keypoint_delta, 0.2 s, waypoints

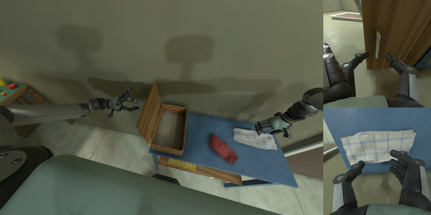R 646 621 298, 0 100 0, -97 0 23, 59, tips 0 -39 145, 23 38 146, 0 38 146, -23 38 146. L -154 483 400, 100 -1 -4, 0 100 0, 34, tips 0 27 145, 23 -103 129, 0 -25 146, -23 -102 129. Base. Camera 728, 0 79 62, 100 0 0

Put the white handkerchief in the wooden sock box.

R500553501496499503504499500t500500500i500500500m500500500r500500500 L500500500500505500500496500t500500501i500501500m500500500r500500500 B500501500
